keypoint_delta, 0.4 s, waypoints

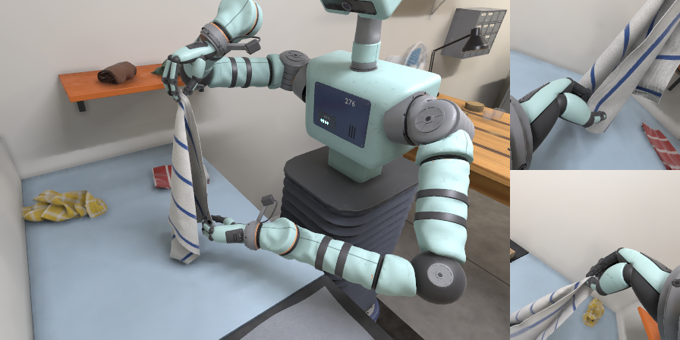R -139 204 587, -22 95 -23, -83 -31 -47, 0, tips 13 37 102, 19 47 105, 4 45 104. L -95 512 573, -55 24 80, 82 0 57, 2, tips 13 -30 104, 18 -49 105, 3 -40 106. Base. Camera 1414, 2 53 85, 100 -3 0

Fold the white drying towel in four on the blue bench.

R500500500t501506498i499493498m500500500 L500500500496500497504500502t501487496i499510497m500502497 B500500500
